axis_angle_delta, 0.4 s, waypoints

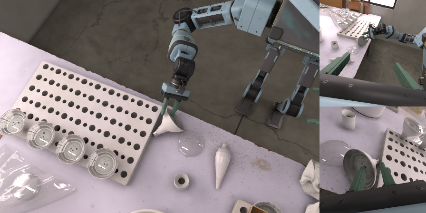R 576 -419 101, 81 1 -59, 38 -78 51, 35. L 413 58 319, 13 -92 -37, -99 -12 -5, 110. Camera 937 -174 1257, -30 -23 -93, -45 89 -8

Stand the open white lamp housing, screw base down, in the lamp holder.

right position: 1.3 0.0 -1.0; rotation: 0.07 -0.97 -0.21 0.1
left position: 0.0 0.0 0.0
